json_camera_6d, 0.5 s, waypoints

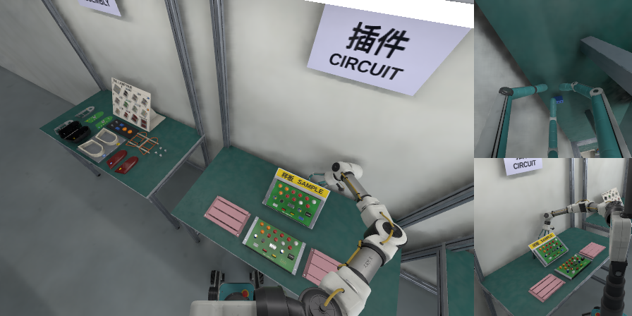R 469 168 1221, -36 35 86, -92 1 -39, 29, tips 0 -21 200, 18 10 200, -18 10 199. Base. Camera 1881, -1 -58 -81
{"arm": {"position": [0.469, 0.168, 1.221], "rotation": [0.145, 0.937, -0.318, -0.920, 0.010, -0.391], "gripper": 0.029, "thumb": [0.000, -0.021, 0.200], "index": [0.018, 0.010, 0.200], "middle": [-0.018, 0.010, 0.199]}, "base": [0.000, 0.000, 0.000]}

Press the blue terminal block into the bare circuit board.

{"arm": {"position": [0.452, 0.160, 1.226], "rotation": [0.178, 0.931, -0.320, -0.921, 0.043, -0.387], "gripper": 0.029, "thumb": [0.000, -0.021, 0.200], "index": [0.018, 0.010, 0.200], "middle": [-0.018, 0.010, 0.199]}, "base": [0.000, 0.000, 0.000]}
